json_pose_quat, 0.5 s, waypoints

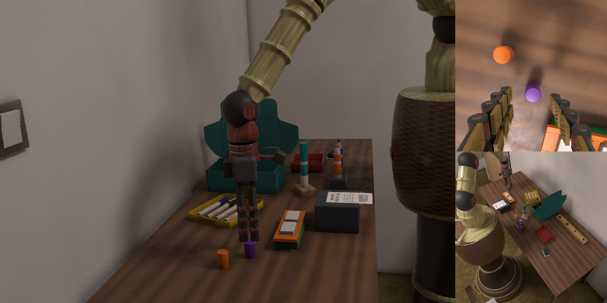R 563 466 78, 0 0 -100, 20 -98 0, 50. Base. Camera 354 1453 531, 23 -94 -26, -97 -22 -7
{"arm": {"position": [0.563, 0.466, 0.078], "rotation": [0.001, 0.995, 0.100, -0.001], "gripper": 0.050}, "base": [0.000, 0.000, 0.000]}

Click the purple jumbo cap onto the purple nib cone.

{"arm": {"position": [0.565, 0.464, 0.043], "rotation": [-0.002, 0.995, 0.099, 0.002], "gripper": 0.036}}
